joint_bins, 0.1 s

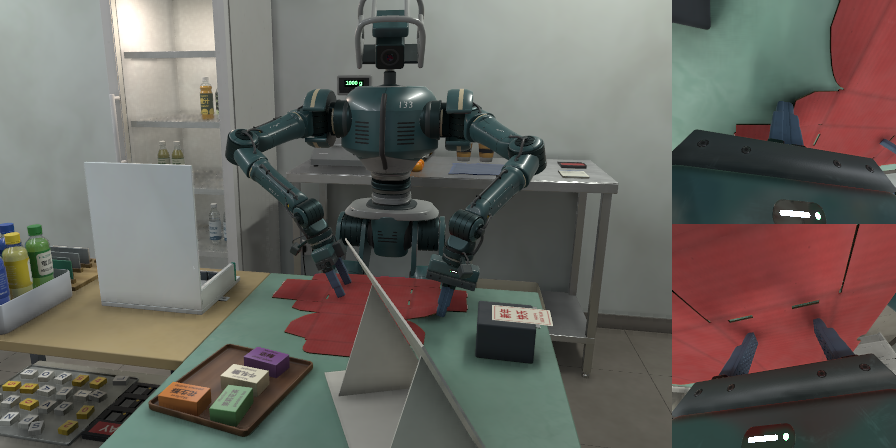R joints 80 29 -113 88 98 -42 140, 453 -48 18, -2 42 -91, -100 -4 0, 79. L joints 77 35 -105 67 100 -58 30, 550 207 15, 3 -22 -98, 2 -98 22, 0. Torso joints 430. Base. Camera 1801 267 559, -94 -23 -26, -24 97 -1

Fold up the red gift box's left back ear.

128 128 128 128 128 128 128 185 127 131 131 130 132 128 125 1 128 128 128 128
